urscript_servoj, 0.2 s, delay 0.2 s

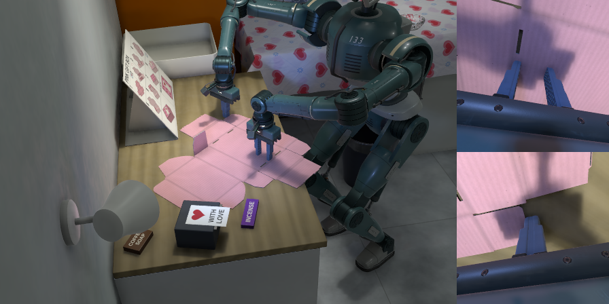R joints 104 50 -122 104 -87 68 33, 448 -258 12, 1 -2 -100, 31 -95 2, 0. L joints 90 18 -103 88 -89 77 87, 470 37 15, 0 -1 -100, 30 -95 1, 37. Torso joints 275. Base. Camera 1228 1228 1102, -37 -71 -60, -86 51 -7
servoj([1.8210, 0.8764, -2.1325, 1.8213, -1.5144, 1.1876, 0.5741]) # right
rq_move(255) # right
servoj([1.5783, 0.3134, -1.8003, 1.5294, -1.5496, 1.3377, 1.5190]) # left
rq_move(170) # left
set_torso([0.275])
set_base([0.000, 0.000, 0.0000])

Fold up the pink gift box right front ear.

servoj([1.8583, 0.8639, -2.1007, 1.8409, -1.4701, 1.2352, 0.5884]) # right
servoj([1.5387, 0.3195, -1.8186, 1.5208, -1.5662, 1.2970, 1.5056]) # left
rq_move(171) # left
set_torso([0.274])
set_base([0.000, 0.000, 0.0003])
